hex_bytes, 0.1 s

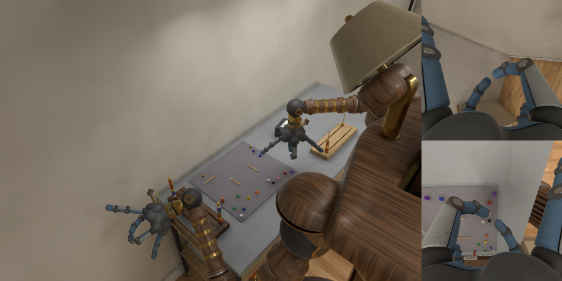R 313 1038 1116, 1 100 0, -6 0 -100, 23, tips 0 -21 163, 146 0 157, 0 21 163, -146 0 158. L -410 957 637, -89 36 -26, -16 28 95, 12, tips 0 16 163, 144 0 159, 0 -16 163, -143 0 160. Base. Camera 2023, -6 63 77, 100 10 0

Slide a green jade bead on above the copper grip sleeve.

7068938527FE80C811E1F800800800800800800800800800800800800800800800800800800F02800800800800800800800800800800800800800800800
